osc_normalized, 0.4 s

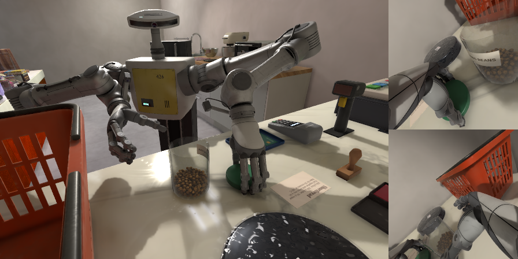R 564 213 124, 10 93 -35, 99 -10 0, 104, tips 8 -17 129, 25 118 131, 7 119 132, -11 120 128. L 517 437 15, 1 0 -100, -91 -42 -1, 89, tips 10 5 134, 25 -99 136, 7 -103 135, -11 -101 132. Camera 931 447 349, -85 -27 -44, -29 96 -3

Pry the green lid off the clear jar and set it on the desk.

[0.000, 0.000, 0.000, 0.000, 0.000, 0.000, -1.00, 0.000, 0.000, 0.000, 0.000, 0.000, 0.000, 0.000, 0.000, 0.000, 0.000, 0.000, 0.000, 0.001, 0.001, 0.006, 0.000, 0.000, 0.000, -0.81, 0.003, 0.228, -0.011, 0.010, -0.121, -0.001, 0.000, -0.101, -0.002, 0.000, -0.041, -0.002]
